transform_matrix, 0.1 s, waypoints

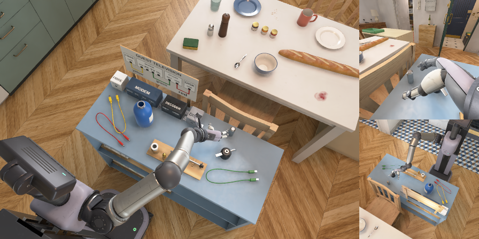R 648 -364 139, 74 3 -67, 4 -100 0, 72, tips 13 -4 105, 20 81 106, 6 81 105, -8 34 55. Base. Camera 94 -430 1352, 38 19 -91, 47 -88 1
matrix: 0.674 0.037 0.738 0.648 0.028 -0.999 0.025 -0.364 0.738 0.003 -0.674 0.139; gripper: 0.072; thumb: 0.013 -0.004 0.105; index: 0.020 0.081 0.106; middle: 0.006 0.081 0.105; ring: -0.008 0.034 0.055
base: 0.000 0.000 0.000

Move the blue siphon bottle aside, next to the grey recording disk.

matrix: 0.675 -0.011 0.738 0.624 -0.006 -1.000 -0.009 -0.297 0.738 0.002 -0.675 0.169; thumb: 0.013 -0.003 0.105; index: 0.020 0.082 0.106; middle: 0.006 0.082 0.105
